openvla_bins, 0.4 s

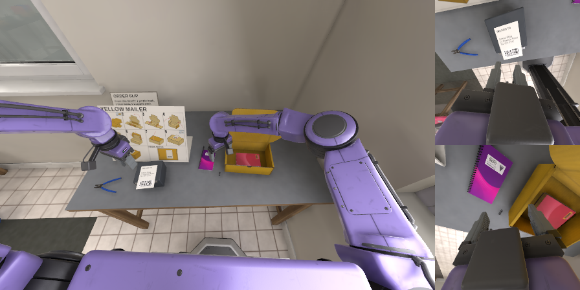R 13 44 719, 0 62 78, 83 -44 35, 87. L -336 70 548, 0 62 79, 94 26 -20, 29. Base. Camera 695, 0 -62 -79

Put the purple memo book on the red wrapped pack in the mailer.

105 119 138 128 164 174 236 128 128 128 128 128 128 78 128 128 128
